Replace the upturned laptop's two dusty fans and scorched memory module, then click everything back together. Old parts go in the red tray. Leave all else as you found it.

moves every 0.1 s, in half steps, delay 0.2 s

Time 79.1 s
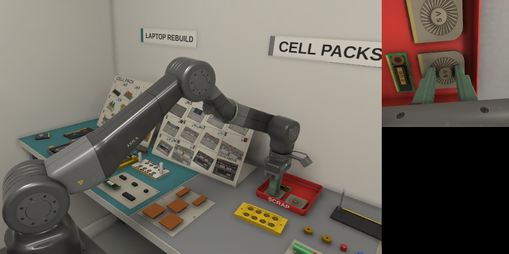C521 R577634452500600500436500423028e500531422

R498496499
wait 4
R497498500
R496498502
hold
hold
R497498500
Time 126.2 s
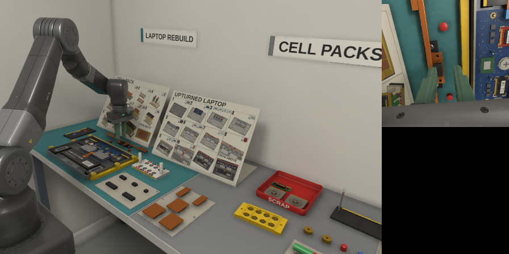C521 R424626542500600499436499423023e397512473

R501502498
hold
hold
R501508496
R501518496
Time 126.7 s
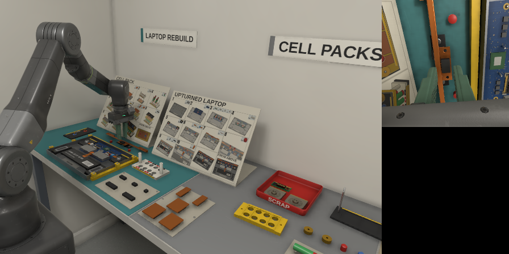C521 R424628545500600500436500423023e397514475

R501522496
R501520498
hold
R500502497
R501498496500500500477
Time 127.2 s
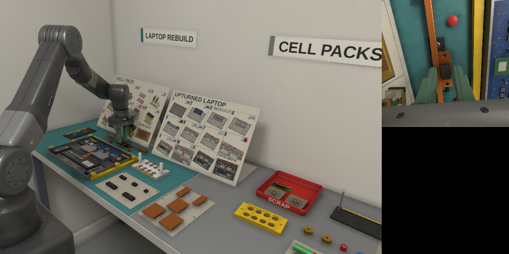C521 R424633545500600500436500423023e398516477

hold
hold
hold
hold
hold
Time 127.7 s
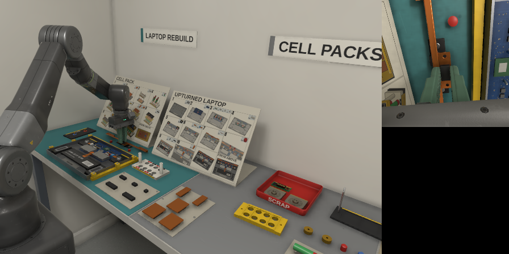C521 R424633544500600500436500423013e398516477

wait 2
R500484497
R498470496
R491464489
R480468476
R462480453
R449492437
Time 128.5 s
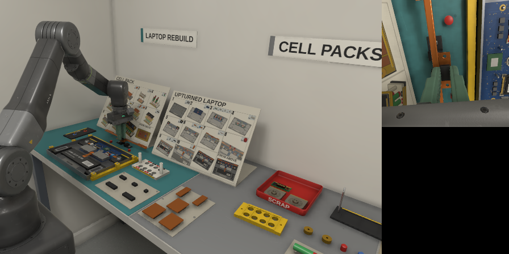C521 R422626542500600500436500423013e396511473

R447498436
R456500444500498500500
R473508466
R489514485
R496510495
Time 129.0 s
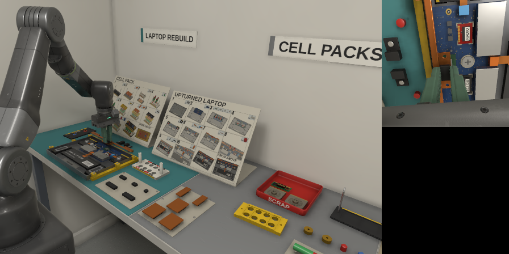C521 R411626529500600500437500422013e390503465

hold
hold
hold
R501504496
R501508496
R501510496
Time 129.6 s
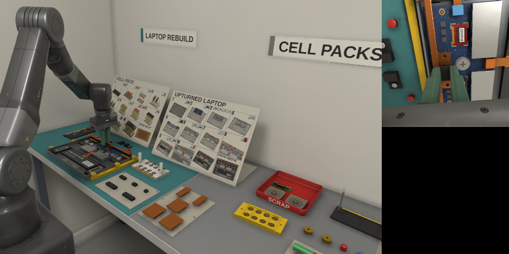C521 R410628528500600500437500422013e390504465

R501508498
R503508500
R503508500
R503510500
R500508500
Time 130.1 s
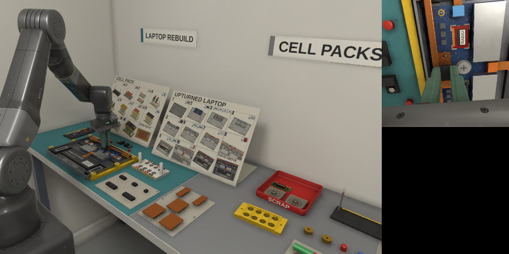C521 R410631528500600499437499423013e390505467

R501506498501500498500
hold
hold
R503504500500502500500
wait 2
R501498498
R500494497
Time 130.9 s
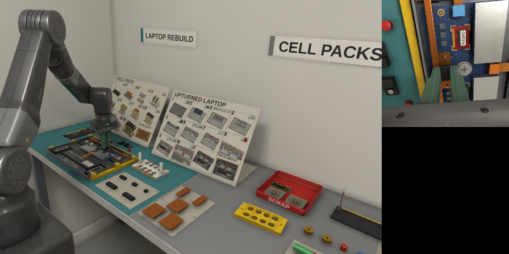C521 R410632528500600500436500423013e390506468

R498490496
hold
hold
hold
R501492498
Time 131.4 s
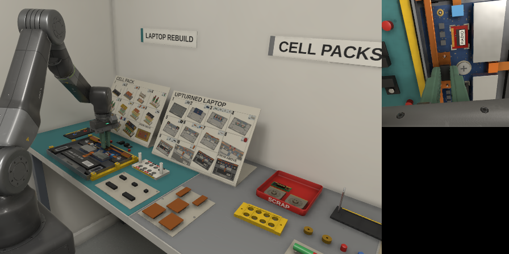C521 R410631528500600500436500423013e390505467

R501484498
R500482497
R500484497
R500490497
hold
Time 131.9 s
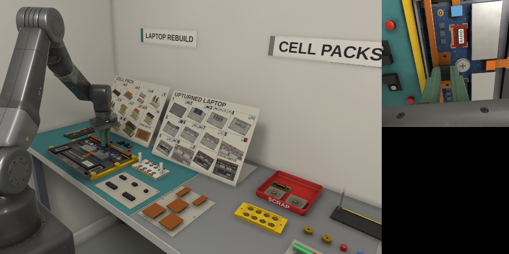C521 R410628528500600500436500423013e390504465

hold
R502500497
R502504497
R502508497
R501508498
R503508500
